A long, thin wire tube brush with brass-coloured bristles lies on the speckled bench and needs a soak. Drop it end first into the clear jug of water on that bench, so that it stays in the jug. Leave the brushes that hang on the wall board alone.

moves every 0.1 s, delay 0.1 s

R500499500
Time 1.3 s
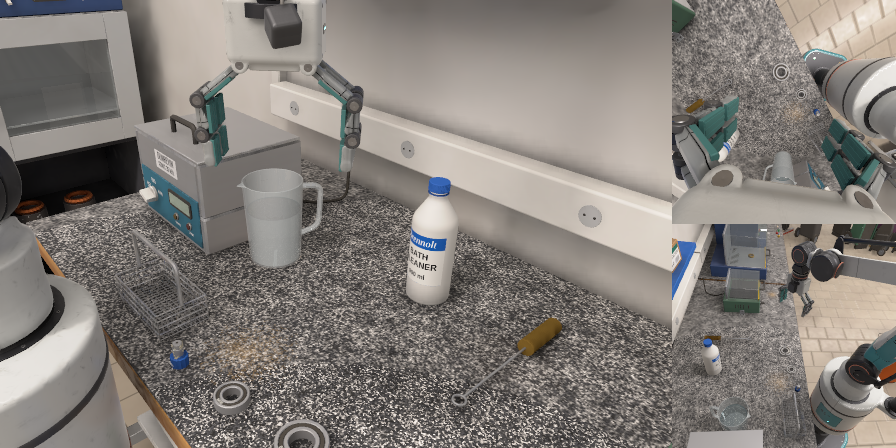C528 R487551377500600500400500507120e369462383

R505502501500501500500
R513507503500503500490
R524513506500505500500
R533518509500507500487
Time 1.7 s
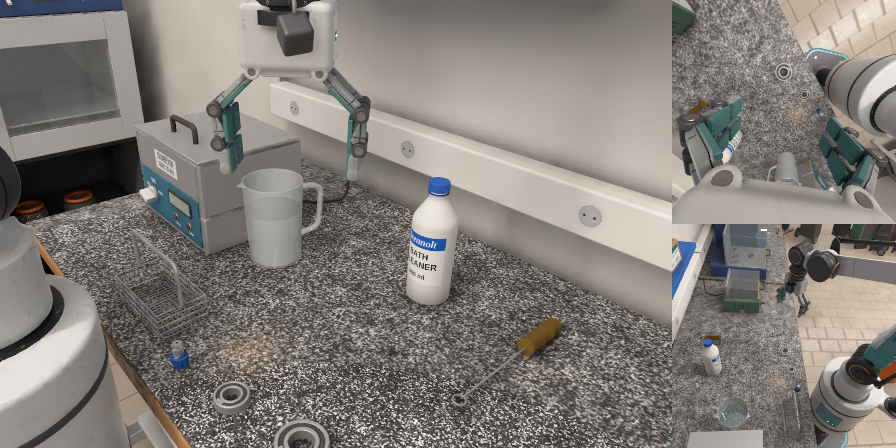C528 R493554379500600500401500511110e377461383

R539522510500509500500
R542525510500511500487
R542527511500512500500
R541528511500513499488
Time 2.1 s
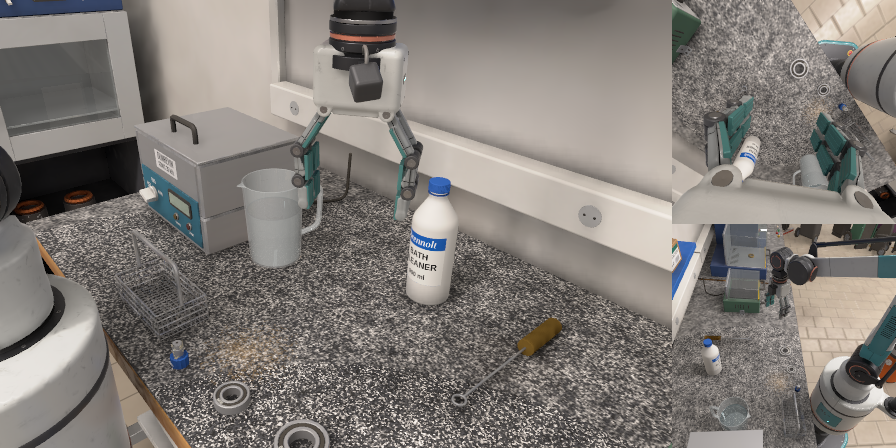C528 R511566383499600499404499527089e400460382

R540528511501513499500
R539529510501513499488
R538531510500513499500
R537533510500513499488
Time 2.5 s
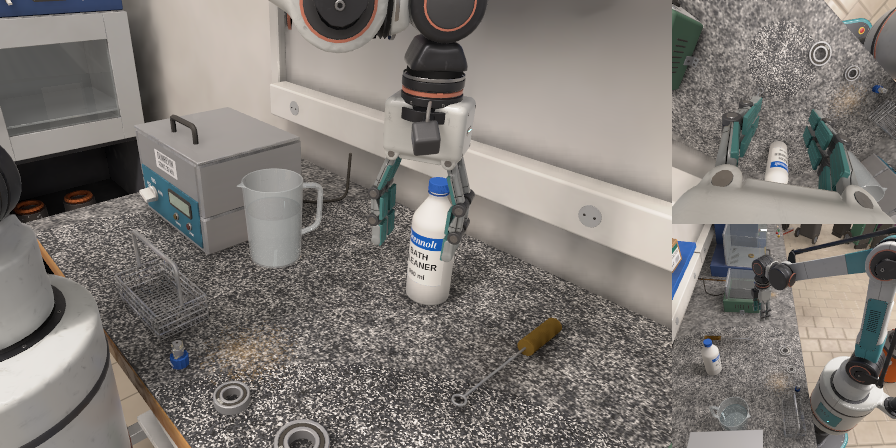C528 R530580388500600500411500546069e423465384

R535535509500513500500
R533536509500513500488
R531538508500513499500
R528540507500512499500
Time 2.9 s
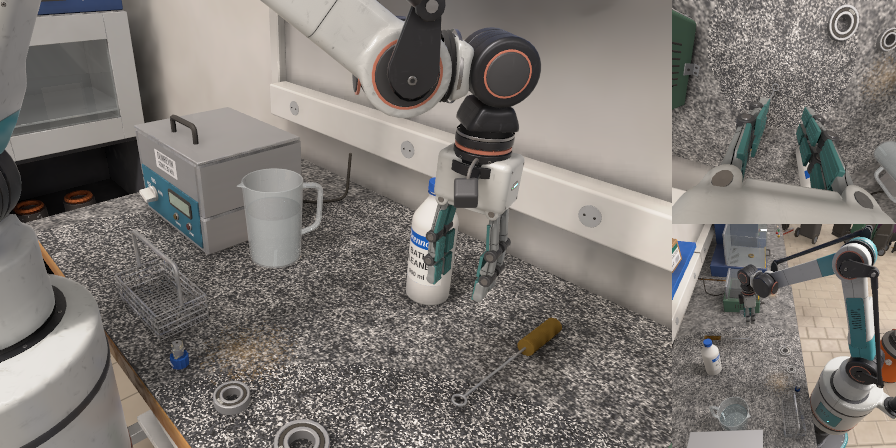C528 R545597392500600500423500563048e444475386

R525543506500511499500
R521545505500510499500
R515543504501508500500
R509539502501504500500
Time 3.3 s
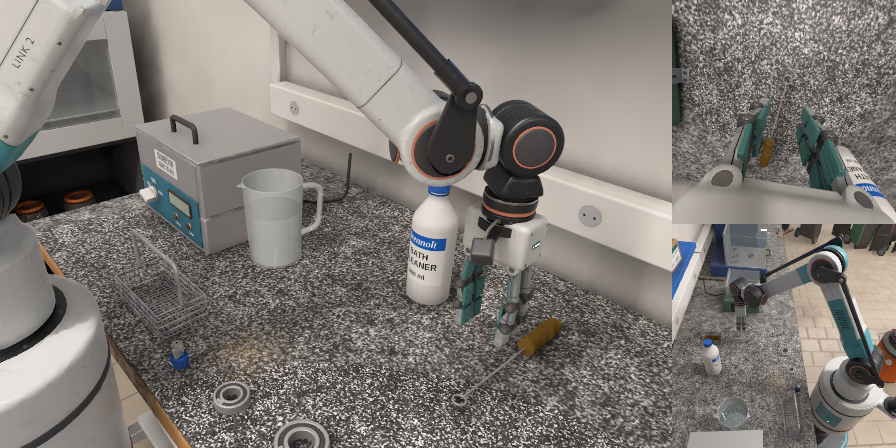C528 R555617395500600500433500574048e461487388

R504532500
R501523500
R500512500
hold
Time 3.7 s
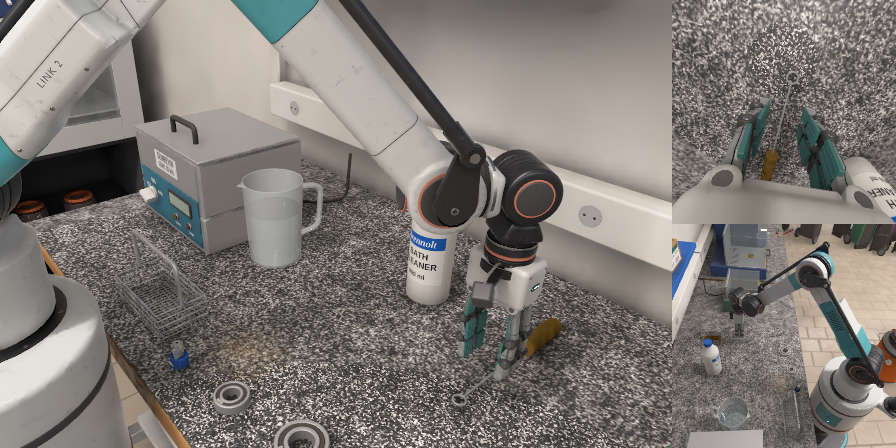C528 R557629395500600500434500575048e468493388

hold
hold
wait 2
R498497498
hold
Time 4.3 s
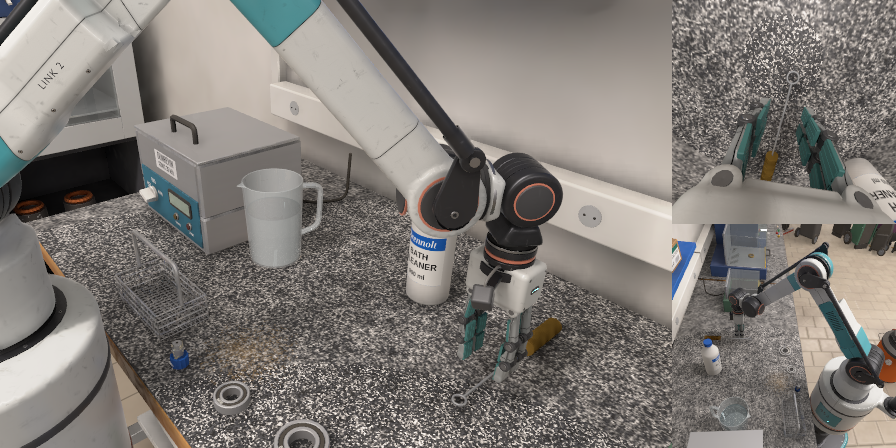C528 R557628395500600500434500575048e467493388

hold
hold
R499509500
R499519500
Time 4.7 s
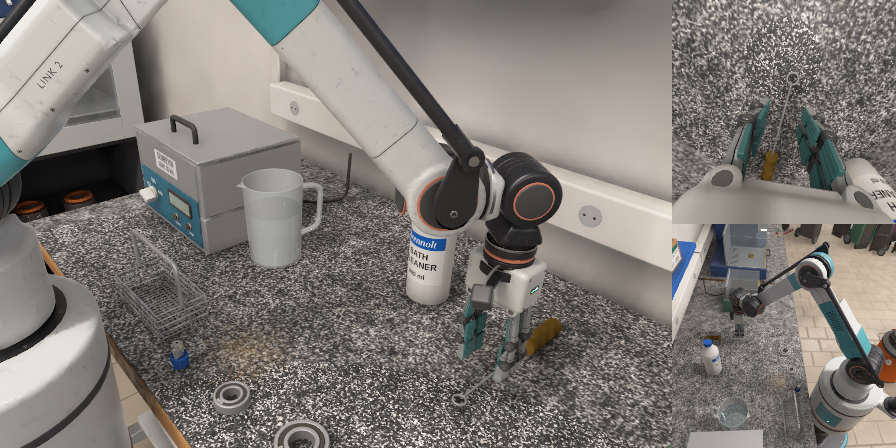C528 R556630395500600500434500575048e468494388

R499523499
R498521499
R498516499
R499510500
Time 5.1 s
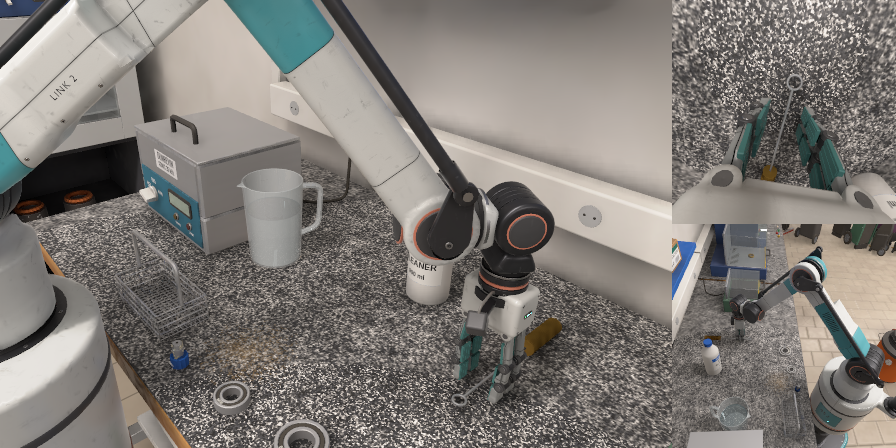C528 R556639395500600500434500575048e473500388

R499504499
R499500499
R499498499499500500460
R499498500499500500460
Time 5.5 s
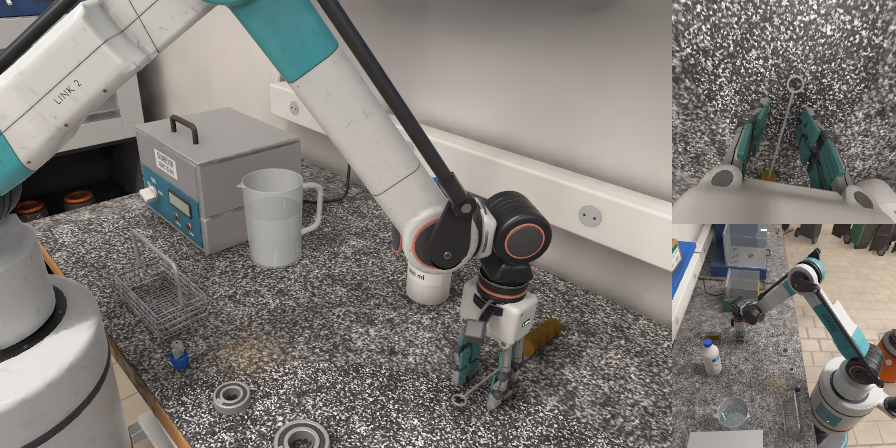C528 R556641395500600500434500575048e474501389

R499499500500500500460
R499499499500500500461
hold
hold
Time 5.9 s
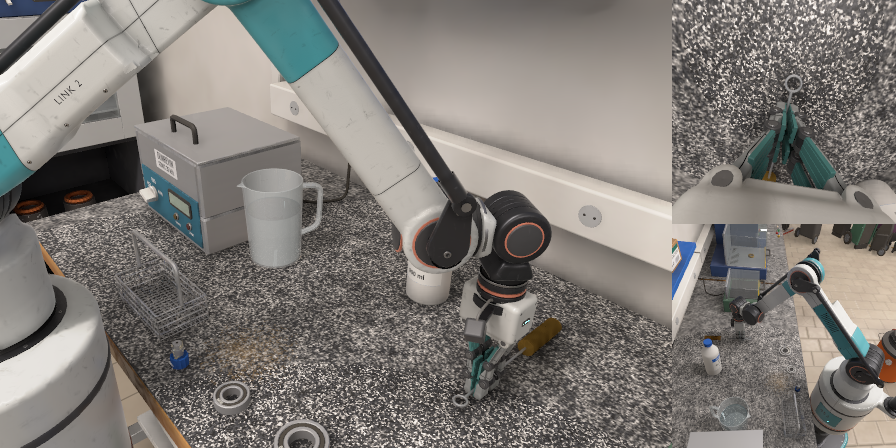C528 R556641395500600499434500575003e474501389

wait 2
R499489500
R499478500
R498467500499499499500
R498459500498497499500
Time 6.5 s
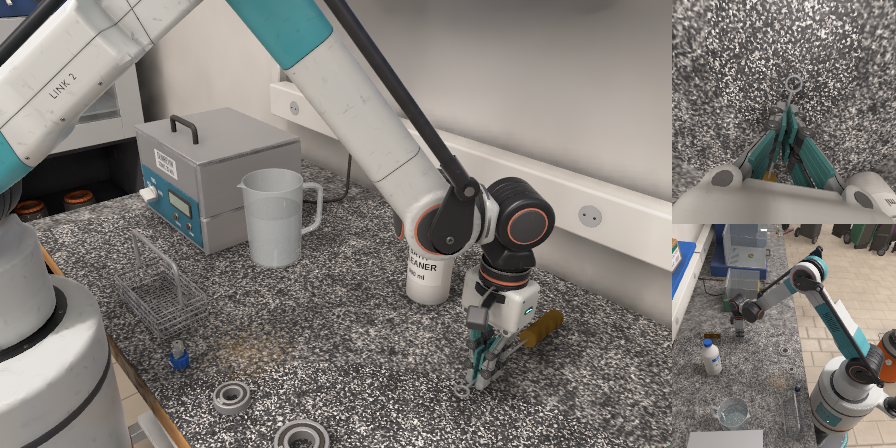C528 R556633395500600499433501575003e469495389

R498452500495493499500
R497448501493490499500
R496446503491489499500
R495445504490489499500
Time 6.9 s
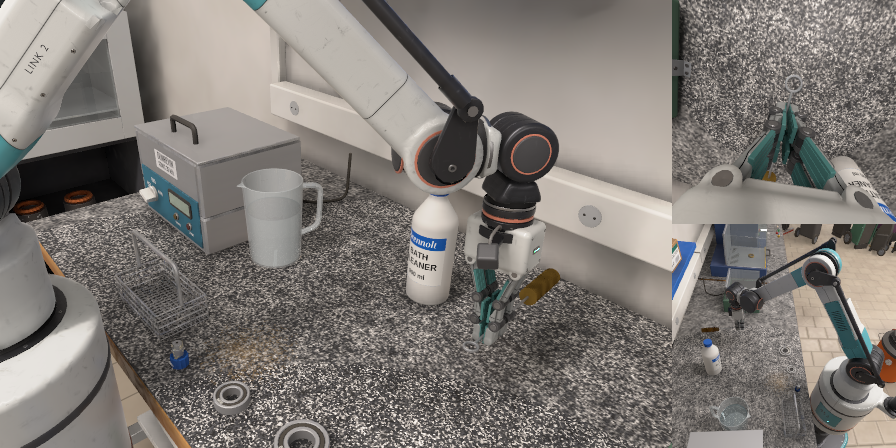C528 R555611396501599489424508565003e457484391

R494445504490488499500
R493446505490487498500
R492446506489487498500
R491447508489487499500
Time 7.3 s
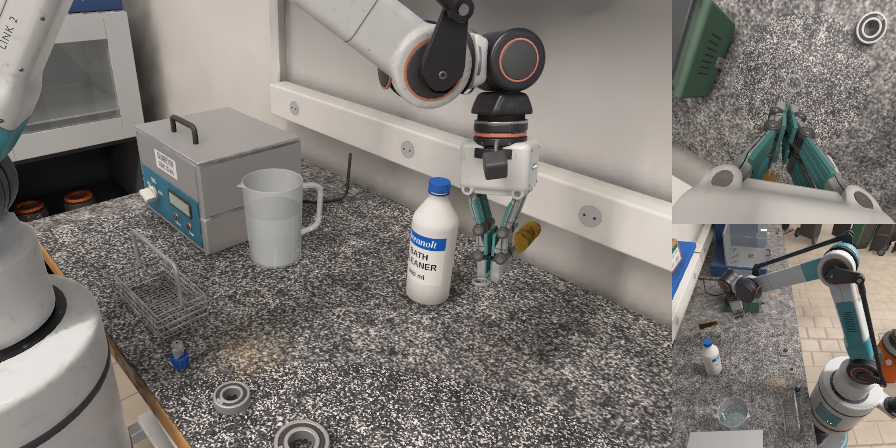C528 R552587399507596474414519547003e444475393

R490447510489486499500
R489448511488486498500
R488449512488486498500
R487450514488485499500
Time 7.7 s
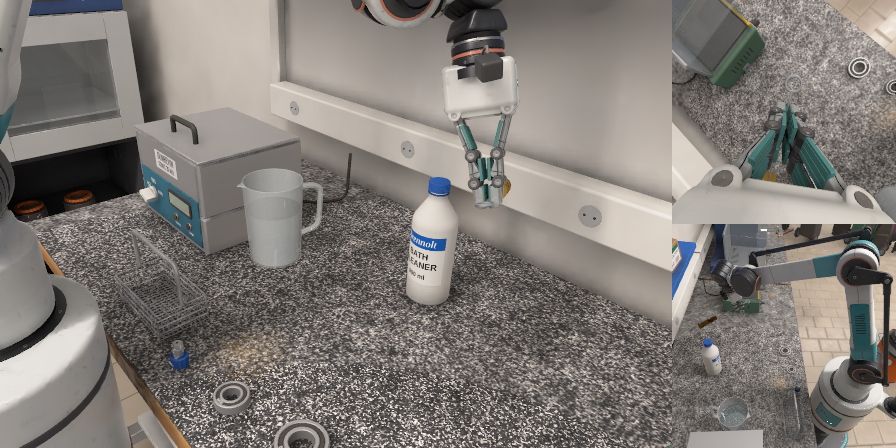C528 R548565404515590460407526524003e431469395

R485452516488485499500
R483454518488486498500
R481456520488486498500
R480458522488485499500
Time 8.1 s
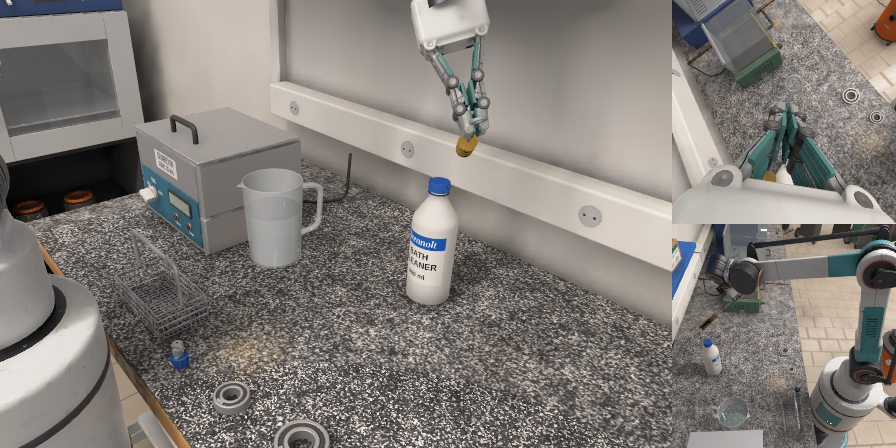C528 R541545412527582449405530498003e418464395

R478461524488485499500
R476464527488486499500
R473469530488486498500
R470474533488486498500
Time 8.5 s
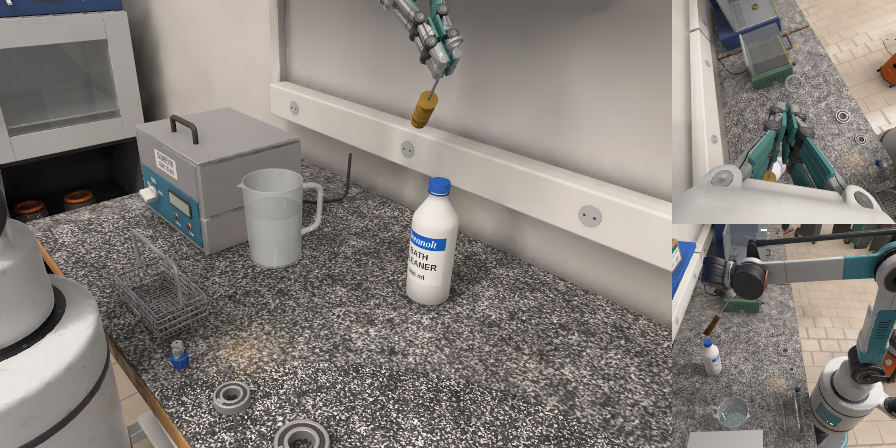C528 R531529425540571442408529472003e408462394

R468480535488486499500
R467486537488485499500
R466495539489486499500
R465502539489486499500
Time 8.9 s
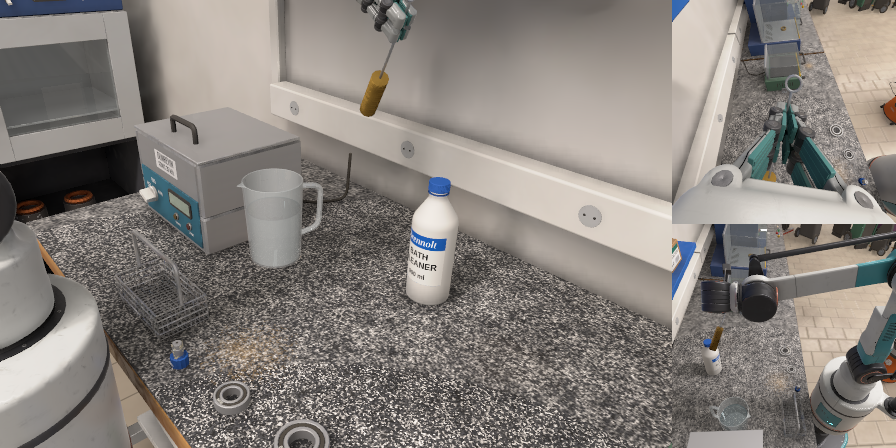C528 R517523442554559441418523448003e402461393

R466509538489487499500
R467514537489487500500
R468520536490487500500
R469525535491488500500
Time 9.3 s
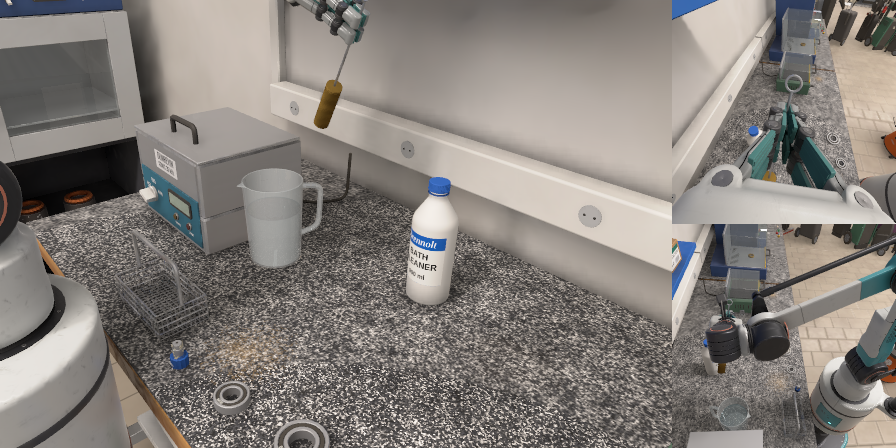C528 R503530459567548444431513429003e401462398

R471530533491489500500
R473532531491489499500
R477530526493491500500
R481525521495493501500
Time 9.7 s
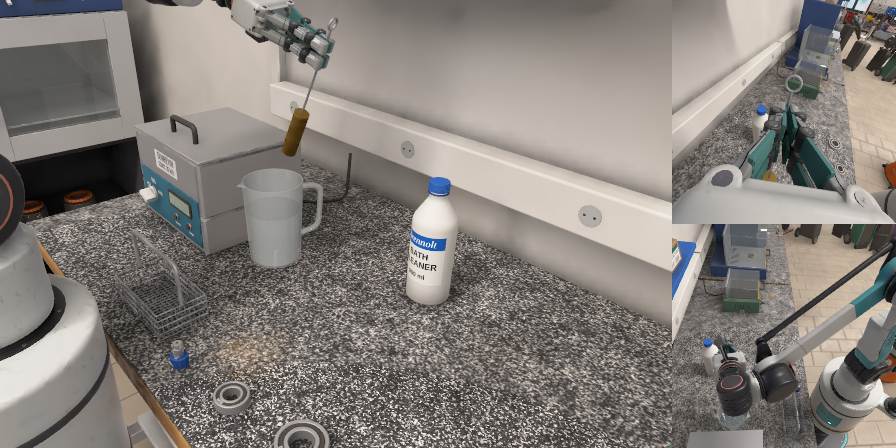C528 R491543473576540449443504418003e402464408

R487518514496495501500
R492512508497496500500
R496506503
hold
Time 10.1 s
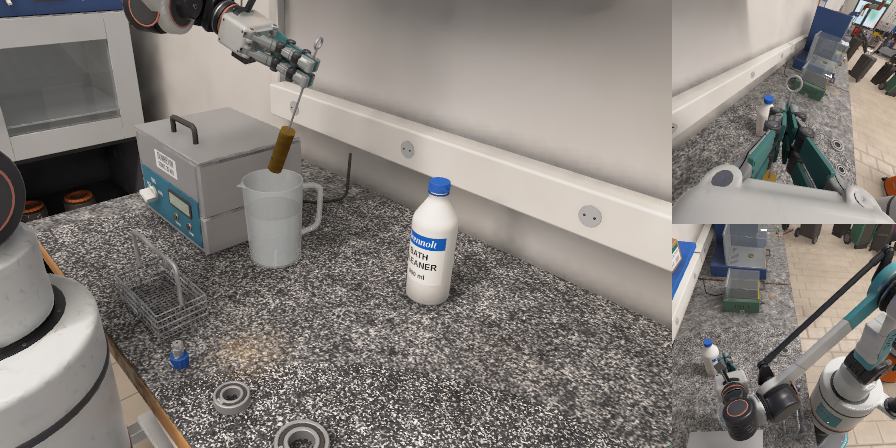C528 R487549478579537452448500414003e403466414

hold
hold
hold
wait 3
R500510499501500501500
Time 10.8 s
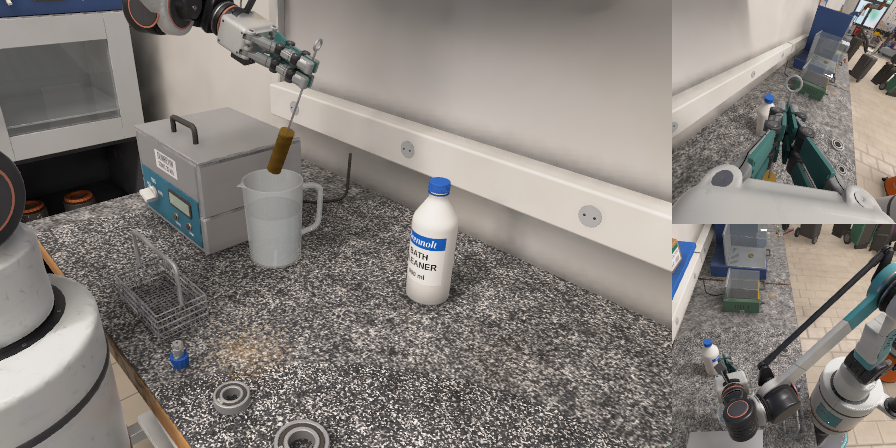C528 R487549478579538452448500414003e403466414

R500522500502500502500
R500533501502500503500
R498541501502500504500
R497545501502500504500
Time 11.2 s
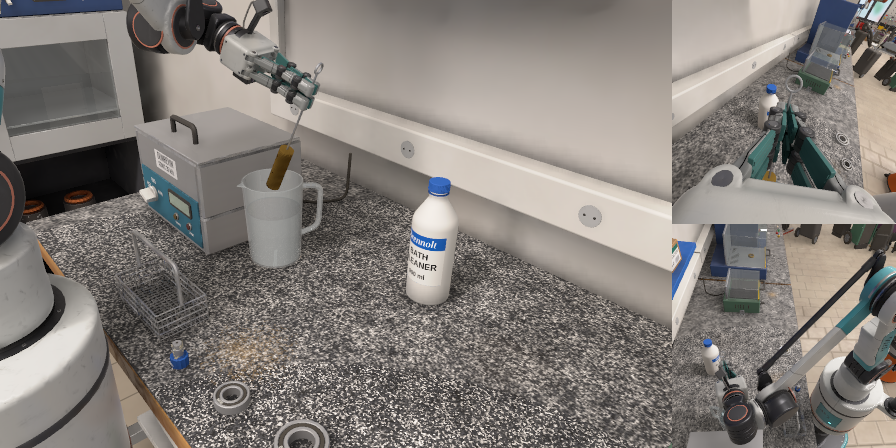C528 R487564479578542453448500414003e406469421

R496546501503500504500
R495542501503500504500
R496535500503500504500
R497524500
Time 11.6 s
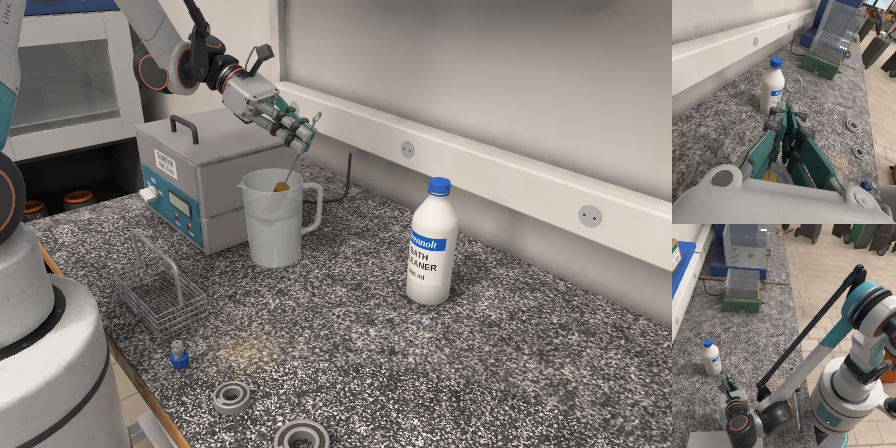C528 R486583480576547455449500414003e410475432

R498515499501500502500
R498507499
hold
hold
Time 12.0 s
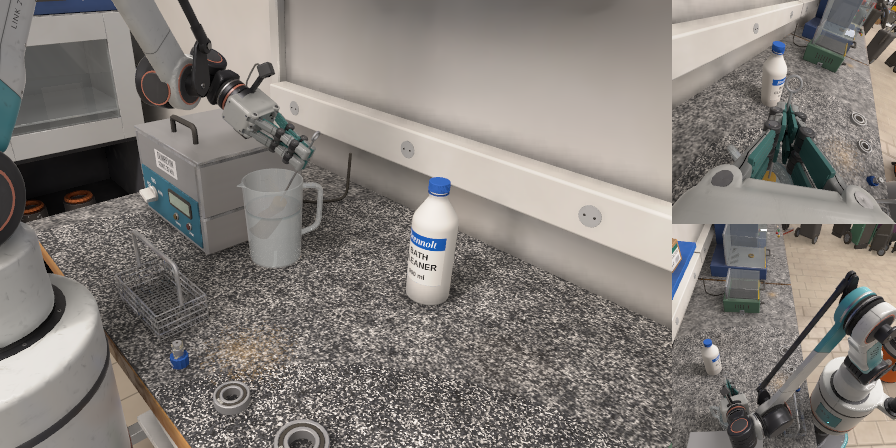C528 R485587480575549455449500414003e411476434

R499498499500500500540
R500498499500500500540
R500498499500500500540
R500499499500500500538
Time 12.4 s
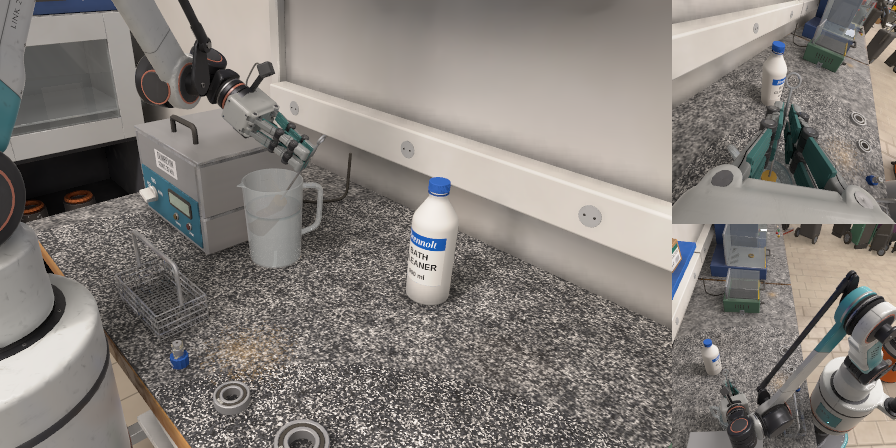C528 R485587480575549455449500414032e411476434

hold
hold
R498498500
R494494502
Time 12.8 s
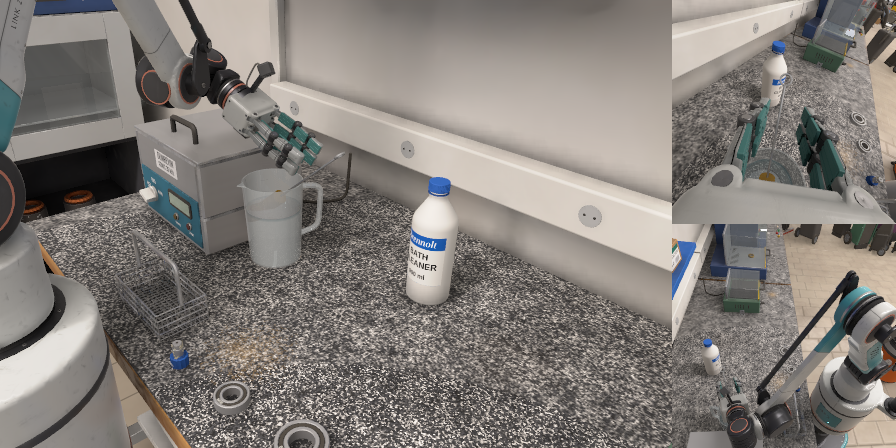C528 R485587480575549455449500414048e411476434

R488489505
R483481508
R480474511
R480466510
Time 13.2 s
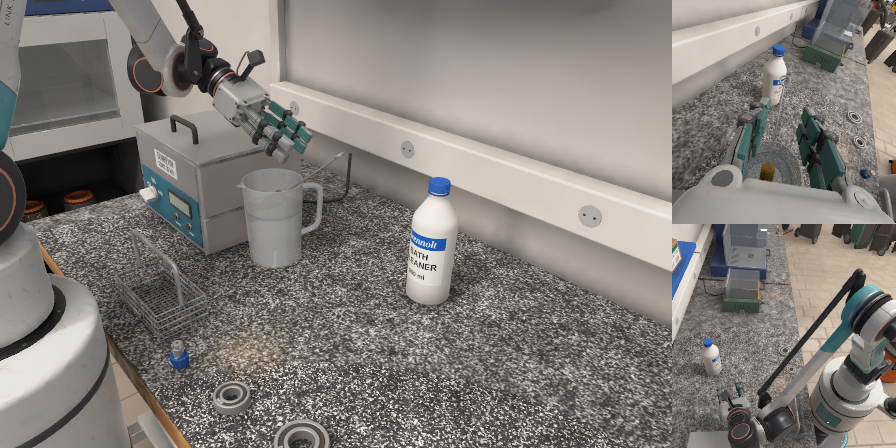C528 R478580484575549455449500414048e406473431

R483461508
R489462505
R493467503
R496475501
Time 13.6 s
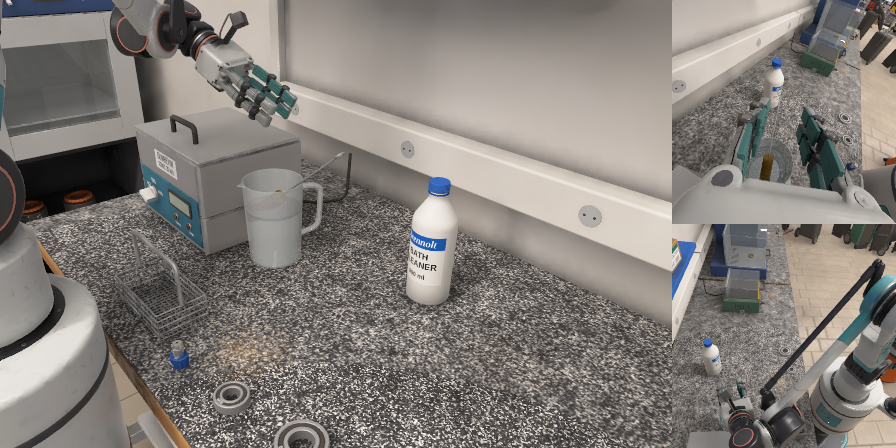C528 R473564487575549455449500414048e402468422

R499483500
R500491500
hold
hold
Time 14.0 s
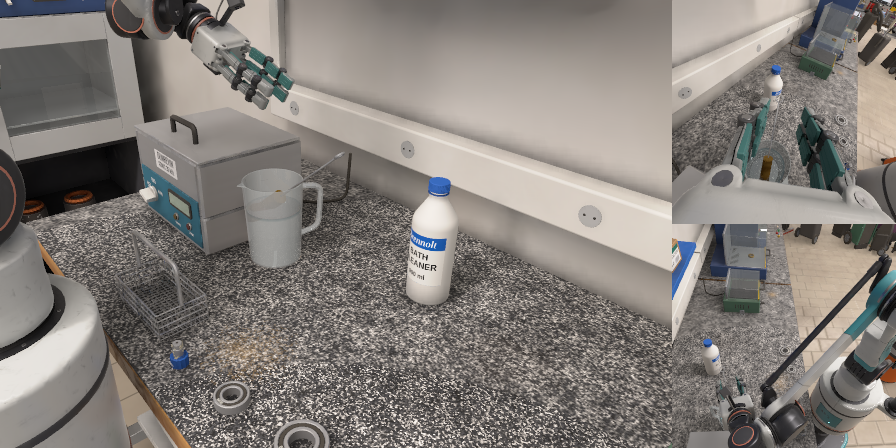C528 R472560488575549455449500414048e401467419

hold
hold
hold
hold
